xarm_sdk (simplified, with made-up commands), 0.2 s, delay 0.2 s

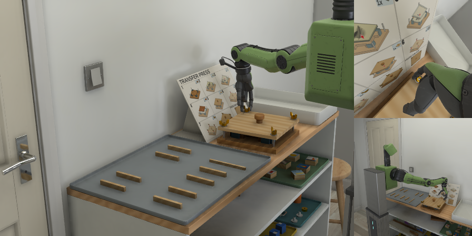R 640 -309 111, -30 45 -84, 32 -78 -54, 45, tips 15 8 124, 22 95 126, 6 40 64, -13 94 121. Base. Camera -665 1393 766, 67 -67 -31, -72 -70 -2
arm.set_servo_cartesian([640.5, -309.4, 111.5, -147.3, 5.2, 25.8])
arm.set_gripper_position(396)
arm.move_thumb(14.8, 7.9, 124.4)
arm.move_index(22.0, 95.4, 126.1)
arm.move_middle(5.7, 39.9, 63.9)
arm.move_ring(-12.7, 94.0, 121.4)
base.move(0.0, 0.0, 0.0)

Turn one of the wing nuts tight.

arm.set_servo_cartesian([647.7, -309.7, 110.7, -148.2, 4.1, 15.9])
arm.set_gripper_position(411)
arm.move_thumb(14.8, 7.8, 124.4)
arm.move_index(19.5, 99.5, 124.5)
arm.move_middle(5.5, 40.4, 64.3)
arm.move_ring(-12.3, 89.2, 121.9)
